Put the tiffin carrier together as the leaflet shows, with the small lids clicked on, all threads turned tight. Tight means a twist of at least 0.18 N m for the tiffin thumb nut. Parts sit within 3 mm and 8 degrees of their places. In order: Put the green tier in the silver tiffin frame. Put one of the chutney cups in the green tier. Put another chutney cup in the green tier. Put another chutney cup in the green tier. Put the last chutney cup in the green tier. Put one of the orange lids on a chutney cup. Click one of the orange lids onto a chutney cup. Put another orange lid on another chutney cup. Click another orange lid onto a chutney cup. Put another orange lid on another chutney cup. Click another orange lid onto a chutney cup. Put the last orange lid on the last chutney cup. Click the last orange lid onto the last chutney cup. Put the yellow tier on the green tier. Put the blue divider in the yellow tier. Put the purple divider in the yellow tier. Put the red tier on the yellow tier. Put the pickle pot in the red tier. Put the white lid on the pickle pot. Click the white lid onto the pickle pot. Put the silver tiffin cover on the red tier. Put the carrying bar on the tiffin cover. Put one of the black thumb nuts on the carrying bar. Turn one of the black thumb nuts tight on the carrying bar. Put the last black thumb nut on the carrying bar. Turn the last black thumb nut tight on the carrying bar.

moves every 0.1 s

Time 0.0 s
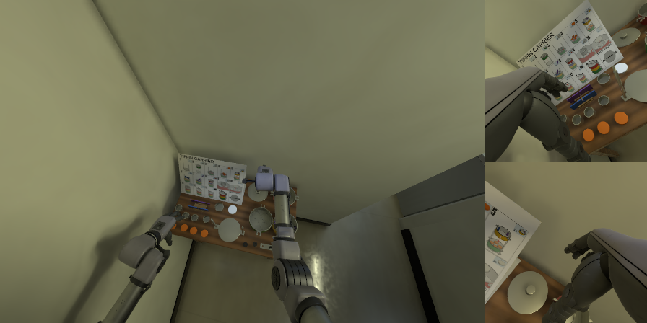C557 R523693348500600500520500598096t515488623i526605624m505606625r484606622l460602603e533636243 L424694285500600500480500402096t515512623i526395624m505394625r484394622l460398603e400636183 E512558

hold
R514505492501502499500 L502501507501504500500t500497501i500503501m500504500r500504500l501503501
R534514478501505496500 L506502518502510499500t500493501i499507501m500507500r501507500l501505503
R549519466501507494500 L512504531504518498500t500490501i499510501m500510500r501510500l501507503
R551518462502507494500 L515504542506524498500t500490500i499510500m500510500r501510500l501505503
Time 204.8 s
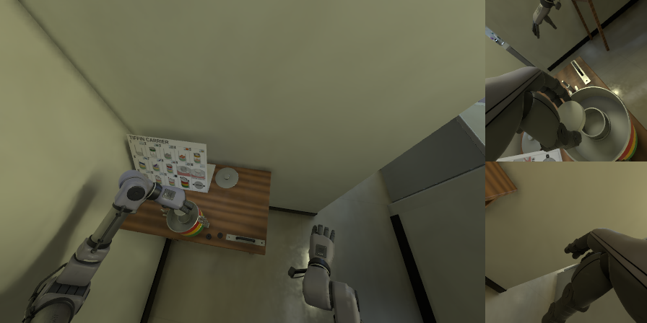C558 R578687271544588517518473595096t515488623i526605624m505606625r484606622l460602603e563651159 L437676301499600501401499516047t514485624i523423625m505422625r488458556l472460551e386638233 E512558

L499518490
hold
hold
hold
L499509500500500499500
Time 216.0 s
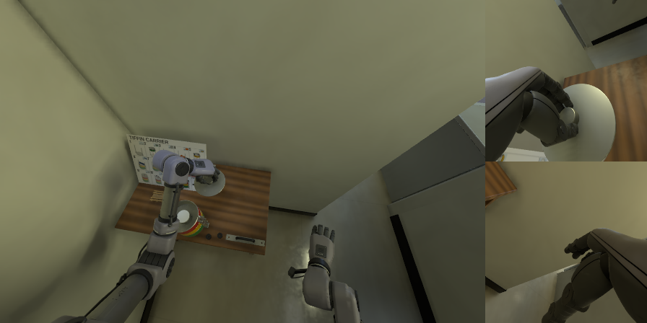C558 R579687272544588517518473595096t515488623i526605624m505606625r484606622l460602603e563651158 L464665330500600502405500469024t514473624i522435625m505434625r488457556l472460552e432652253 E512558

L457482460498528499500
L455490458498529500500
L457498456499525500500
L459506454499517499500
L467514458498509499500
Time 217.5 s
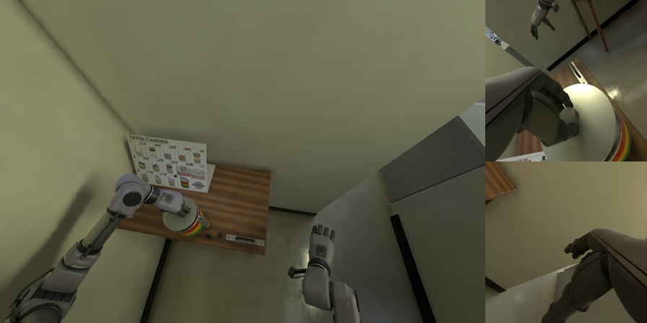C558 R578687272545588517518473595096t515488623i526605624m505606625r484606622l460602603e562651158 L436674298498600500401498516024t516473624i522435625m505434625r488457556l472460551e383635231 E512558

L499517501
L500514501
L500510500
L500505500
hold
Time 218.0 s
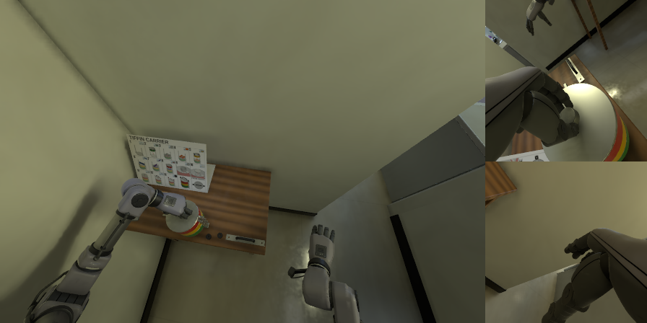C558 R578687272545588517518473595096t515488623i526605624m505606625r484606622l460602603e562651158 L436682298498600500401498516024t516473624i522435625m505434625r488457556l472460551e388640229 E512558

hold
Lt502473490m500513495
hold
L500501500t501479494i499511497m500510497
Lt501493498i500504499m500504499
L500500500t501500500i500499500m500500499
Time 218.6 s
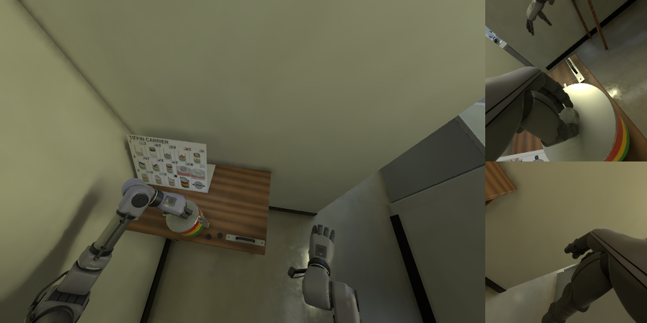C558 R578687272545588517518473595096t515488623i526605624m505606625r484606622l460602603e563651158 L436682299498600501401498516025t515474624i522435625m505434625r488457556l472460551e388640229 E512558

L499498500t501500500m500499500
L499495500t501500500i500499500
L500487501500496500500t500500499i500499500m500499500
L501478502500491500500t500502500i500497500m500497500
L503475504500483500500t500506500i501494500m500493500r500501503l500501502
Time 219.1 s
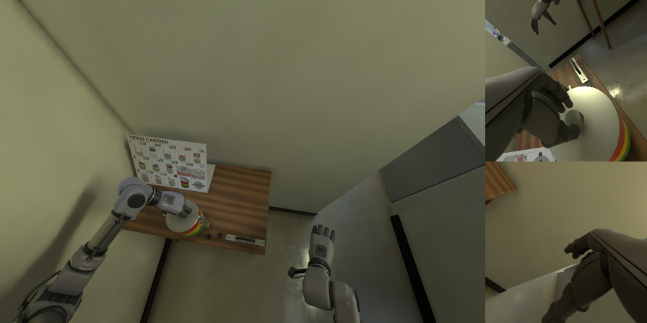C558 R578687272545588517518473595096t515488623i526605624m505606625r484606622l460602603e563651158 L436678299498600500401498512028t516475624i522432625m505432625r488457556l472460551e383636230 E512558

L506478509500475499500t499506500i501494500m500495500r500502506l501502505
L509486517500471499500r500503507l501503506
L511494525500469499500t499501500r500501505l500501505
L513501533500470499500r500500504l500500504
L512506539500470500500
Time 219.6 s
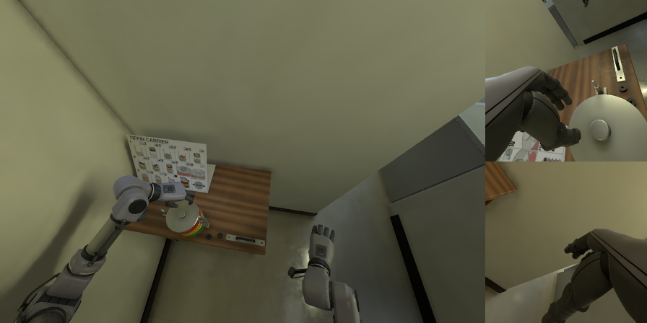C558 R578687272545588517518473595096t515488623i526605624m505606625r484606622l460602603e562651158 L440671307499600499406499466040t515481624i523426625m505426625r489460564l473462557e388639229 E512558

L511510544501470500500
L512514546501470500500
L512517545501470500500
L511519543500470501500
L510523539500470501500
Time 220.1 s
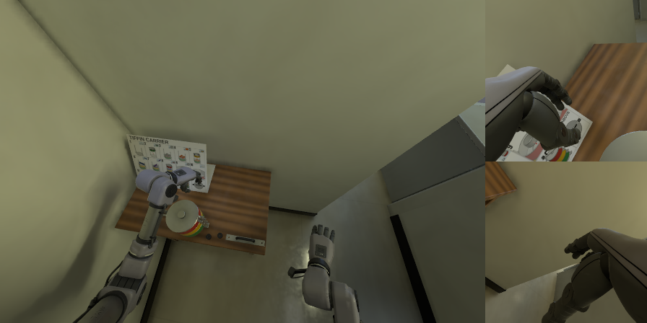C558 R578687272545588517518473595096t515488623i526605624m505606625r484606622l460602603e562651158 L446678332501600499441499419040t515481624i523426625m505426625r489460565l473462559e421655238 E512558

L511526535501471501500
L510526529501474501500
L508522521501480501500
L504513511501489501500
L501506504
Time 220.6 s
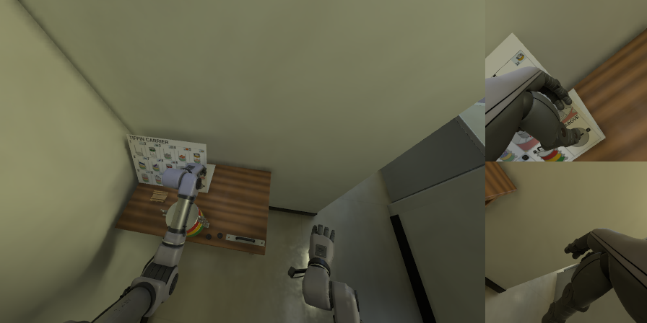C558 R578687272545588517518473595096t515488623i526605624m505606625r484606622l460602603e562651158 L450688345501600500476500403040t515481624i523426625m505426625r489460565l473462559e440656243 E512558

L500502500500500501500
hold
hold
hold
B495499496
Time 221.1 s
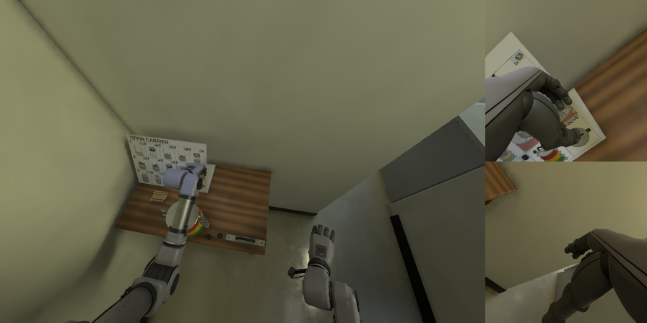C558 R578687272545588517518473595096t515488623i526605624m505606625r484606622l460602603e563651158 L450689345500600500477500403040t515481624i523426625m505426625r489460565l473462559e440656243 E512558

B485497489
B473495481
B462494473
B453493467
B445492461
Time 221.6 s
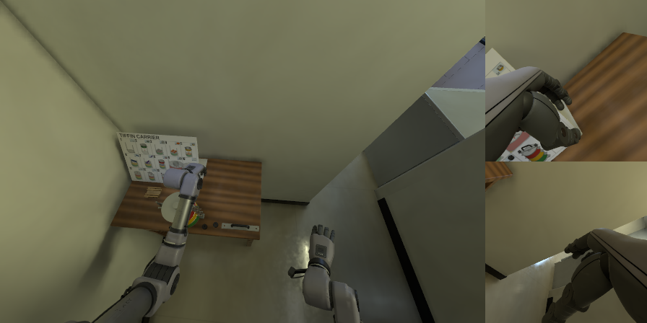C557 R578681265545588516519473594096t515488623i526605624m505606625r484606622l460602603e562646155 L451684339500600500476500403040t515481624i523426625m505426625r489460565l473462559e439651239 E512558

B438491456
B434490453
B431490451
B431491451
B431491450
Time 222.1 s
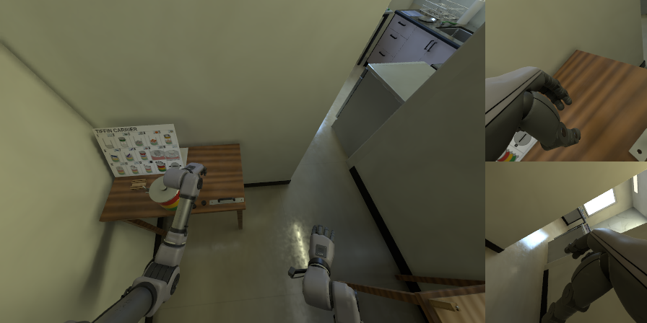C557 R576684268545588517519473594096t515488623i526605624m505606625r484606622l460602603e559648154 L448686342500600500476500403040t515481624i523426625m505426625r489460565l473462559e438654240 E512558

B436491454
B441491458
B447492462
B455494467
B464495474
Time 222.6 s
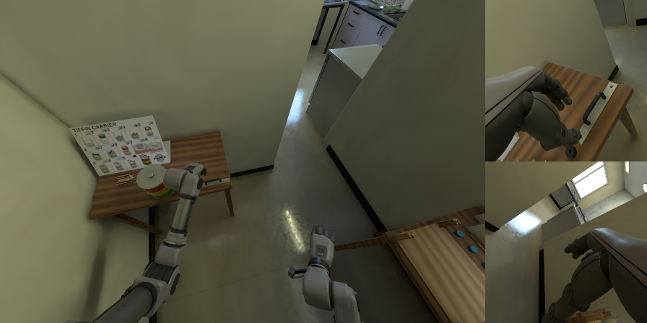C558 R574685259544588517518473595096t515488623i526605624m505606625r484606622l460602603e558649149 L446687332500600500477500403040t515481624i523426625m505426625r489460565l473462559e436654232 E512558

B475496482
B486497489
hold
hold
hold
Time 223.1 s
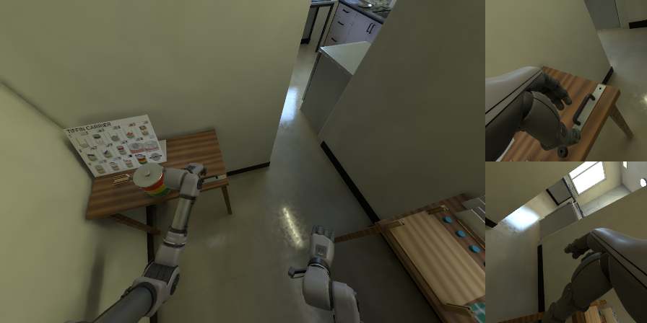C558 R577682268544588517518473595096t515488623i526605624m505606625r484606622l460602603e561646155 L448684341500600500477500403040t515481624i523426625m505426625r489460565l473462559e439652239 E512558

hold
hold
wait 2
E507500
E528502
E561504
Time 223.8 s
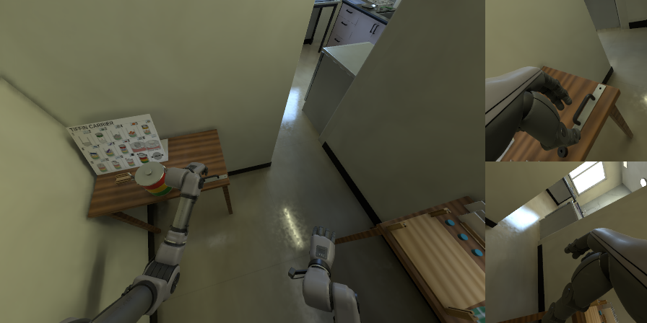C558 R577682267545588516519473594096t515488623i526605624m505606625r484606622l460602603e560646154 L450684342500600500476500403040t515481624i523426625m505426625r489460565l473462559e439652240 E514558

E594506
E618507
E625508
E614507
E587505
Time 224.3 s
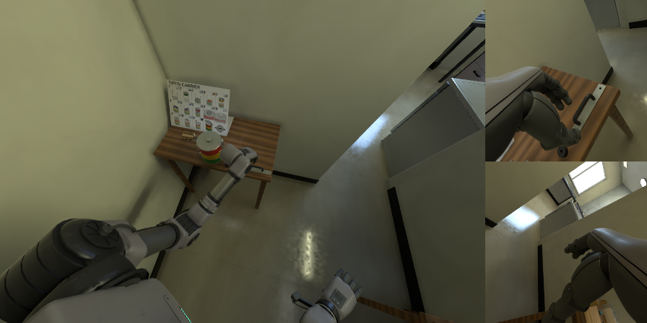C559 R586682228547588493562473573096t515488623i526605624m505606625r484606622l460602603e516646137 L511684355500600500432500427040t515481624i523426625m505426625r489460565l473462559e452651271 E545560

hold
hold
hold
hold
hold
hold
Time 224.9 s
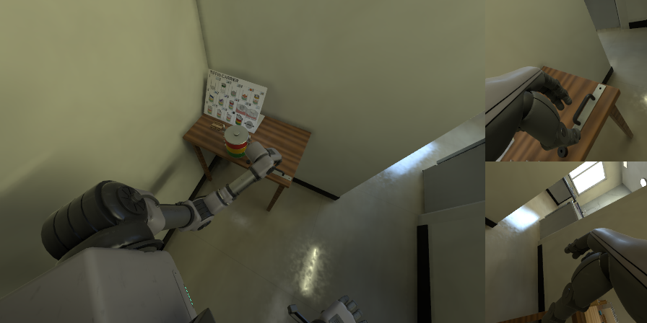C560 R580684209544588481578473556096t515488623i526605624m505606625r484606622l460602603e490648139 L538686351500600500416500446040t515481624i523426625m505426625r489460565l473462559e460654284 E555560

hold
L506505503500495500500t500497500i500503500m500502500
L512511507500490500500t500495500i500505500m500504500
L517514510500484500500m500504500
L518514513500480500500t500496500i500505500m500504500
L518516513501477500500t500497500i500505500m500504500
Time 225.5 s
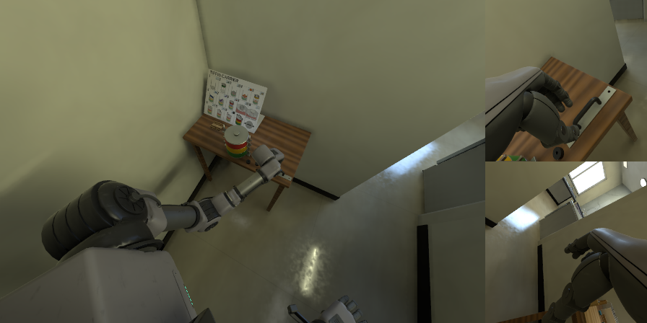C560 R580684209544588481578473556096t515488623i526605624m505606625r484606622l460602603e490648139 L544692355500600499429499429030t515476624i522431625m505431625r489460565l473462559e469652283 E555560

L518517512501478500500t500497500m500504500
L517519509500481500500t501500500i500501500m500500501
L515518506501486500500t501487497i500506498m500505498r500500499l500500499
L509512503501492500500t500499500i500501500m500501500r500500501l500501500
Lt500499500i500501500m500502500r500500501
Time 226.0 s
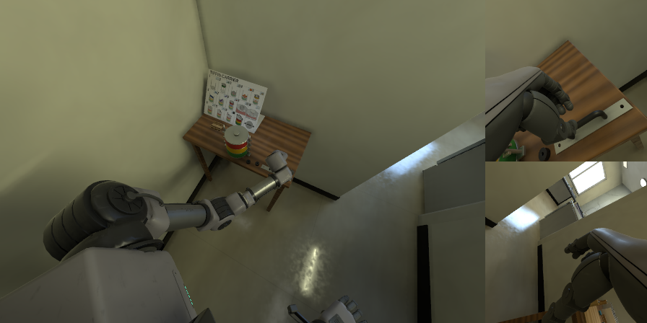C560 R580684209544588481578473556096t515488623i526605624m505606625r484606622l460602603e490648139 L552700359500600500452500412016t516468623i522438624m505436624r489460565l473462559e480648284 E555560

Lt501489497i500506499m500507498r500500499l500500499
Lt500502501i500498501m500499501r500501500l500500501
L500503500i500496501m500497501l500500501
L499513500500499500500r500500501
L499522500
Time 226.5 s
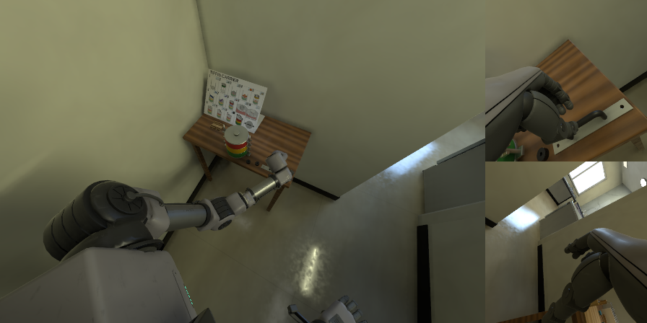C560 R580684209544588481578473556096t515488623i526605624m505606625r484606622l460602603e490648139 L552702359500600500453500412021t515471624i522435626m505435625r489460566l473463560e480648284 E555560

L499524500
L500520500
L500513500
L500508500
hold
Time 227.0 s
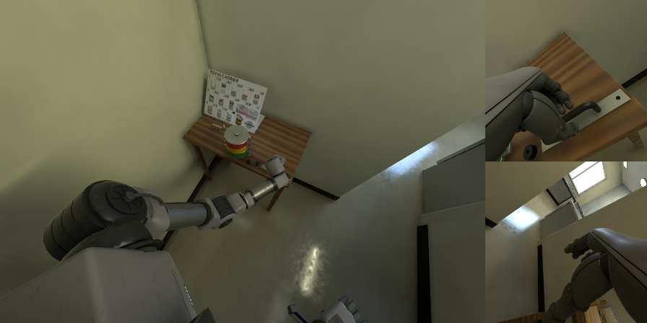C560 R580684209544588481578473556096t515488623i526605624m505606625r484606622l460602603e490648139 L551711359500600500453500411022t515472625i522434626m505435625r489460566l473463560e480647285 E555560

hold
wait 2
Lt500497500i500503500m500502500
Lt500494500i499506500m500505500
Lm500505500
Lt500495500i499506500m500505500
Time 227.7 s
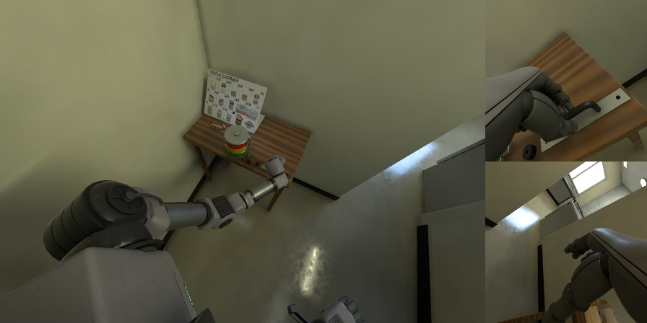C560 R580684209544588481578473556096t515488623i526605624m505606625r484606622l460602603e490648139 L551712359500600500453500412015t515468625i522439626m505438625r489460566l473463560e480647285 E555560

Lt500495500i499506500m500505500
Lt500495500m500505500
L500501500t500497499i500503499m500501499
Lt501492497i500505498m500502498r500500498l500500498
Lt501490496m500503497r500500497
